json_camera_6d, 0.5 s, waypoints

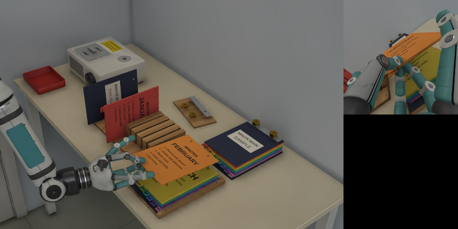R -87 140 1377, 94 -21 28, 3 84 54, 1, tips 0 -8 146, 89 -29 145, 4 7 146, -6 7 147, -89 -29 145. Base. Camera 1756, 1 -82 -57
{"arm": {"position": [-0.087, 0.140, 1.377], "rotation": [0.351, 0.502, -0.790, 0.025, 0.838, 0.544], "gripper": 0.001, "thumb": [0.000, -0.008, 0.146], "index": [0.089, -0.029, 0.145], "middle": [0.004, 0.007, 0.146], "ring": [-0.006, 0.007, 0.147], "little": [-0.089, -0.029, 0.145]}, "base": [0.000, 0.000, 0.000]}

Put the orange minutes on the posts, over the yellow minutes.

{"arm": {"position": [-0.087, 0.147, 1.380], "rotation": [0.339, 0.486, -0.806, 0.040, 0.848, 0.528], "gripper": 0.020, "thumb": [-0.003, 0.021, 0.124], "index": [0.090, -0.029, 0.145], "middle": [-0.010, -0.016, 0.126], "ring": [0.009, -0.011, 0.131], "little": [-0.090, -0.029, 0.145]}, "base": [0.000, 0.000, 0.000]}
